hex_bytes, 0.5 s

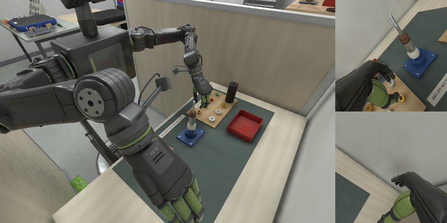R -1 334 132, 0 100 0, 77 0 -64, 96, tips 15 -12 123, 21 106 124, 4 106 125, -13 107 122, -28 104 102. L 145 540 639, 1 100 -2, -51 3 86, 34, tips 15 -23 124, 24 -72 125, 6 -72 125, -10 -40 63, -21 -40 56. Base. Camera 645, -2 68 73, 100 3 0

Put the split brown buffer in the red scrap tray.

7FC806804800800800000800800800800800800800800800800800800800800800B3457742C8008008009F68008008008008008008008008008018038187FB80080B800800800
